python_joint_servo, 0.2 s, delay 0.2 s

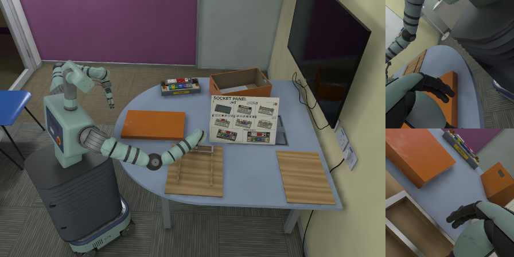R joints 54 47 -7 60 100 -93 -22, 642 -367 50, 0 0 -100, 68 74 0, 68, tips 13 -1 104, 20 80 106, 5 80 105. L joints 47 86 -33 126 139 -77 -33, 377 221 130, 0 0 -100, 17 99 0, 54, tips 13 -6 104, 20 -72 106, 5 -73 105. Torso joints 162. Base. Camera -217 -1360 1419, 47 56 -68, 78 -63 2
right.servo_j([0.937, 0.823, -0.121, 1.051, 1.751, -1.617, -0.378])
right.gripper.move(0.068)
right.move_thumb(0.013, -0.001, 0.104)
right.move_index(0.020, 0.080, 0.106)
right.move_middle(0.005, 0.080, 0.105)
left.servo_j([0.818, 1.504, -0.575, 2.203, 2.434, -1.351, -0.580])
left.gripper.move(0.054)
left.move_thumb(0.013, -0.006, 0.104)
left.move_index(0.020, -0.072, 0.106)
left.move_middle(0.005, -0.073, 0.105)
torso.move(0.162)
base.move(0.000, 0.000, 0.000)

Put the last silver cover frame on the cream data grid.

right.servo_j([0.930, 0.812, -0.121, 1.034, 1.738, -1.599, -0.402])
right.move_middle(0.005, 0.079, 0.105)
left.gripper.move(0.053)
left.move_middle(0.006, -0.073, 0.105)
